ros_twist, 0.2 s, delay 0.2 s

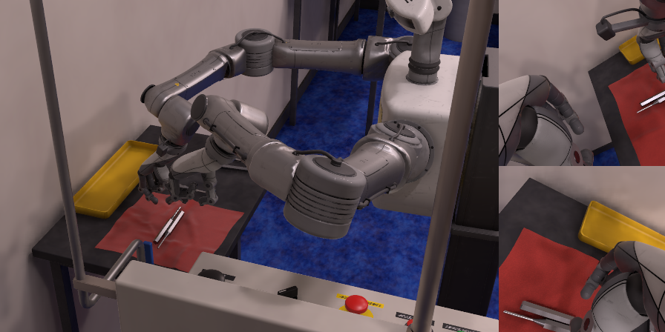R 612 156 75, -27 17 -95, 93 -23 -30, 14, tips 16 30 123, 17 72 124, 7 47 80, -11 43 71. L 472 320 214, 0 0 -100, -100 -8 0, 10, tips 17 -32 122, 18 -70 124, 7 -47 80, -11 -43 71. Base. Camera 49 1444 1067, 22 -81 -54, -96 -26 1

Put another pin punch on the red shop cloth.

right_twist: {linear: {x: 0.030, y: -0.114, z: 0.009}, angular: {x: -0.24, y: -0.06, z: -1.01}}
right_gripper: {position: 0.014}
right_thumb: {thumb_x: 0.000, thumb_y: 0.000, thumb_z: 0.000}
right_index: {index_x: 0.000, index_y: 0.000, index_z: 0.000}
right_middle: {middle_x: 0.000, middle_y: 0.000, middle_z: 0.000}
right_ring: {ring_x: 0.000, ring_y: 0.000, ring_z: 0.000}
left_twist: {linear: {x: 0.001, y: 0.002, z: -0.001}, angular: {x: 0.00, y: 0.00, z: 0.00}}
left_gripper: {position: 0.010}
left_thumb: {thumb_x: 0.000, thumb_y: 0.000, thumb_z: 0.000}
left_index: {index_x: 0.000, index_y: 0.000, index_z: 0.000}
left_middle: {middle_x: 0.000, middle_y: 0.000, middle_z: 0.000}
left_ring: {ring_x: 0.000, ring_y: 0.000, ring_z: 0.000}
cmd_vel: {linear: {x: 0.000, y: 0.000}, angular: {z: 0.00}}
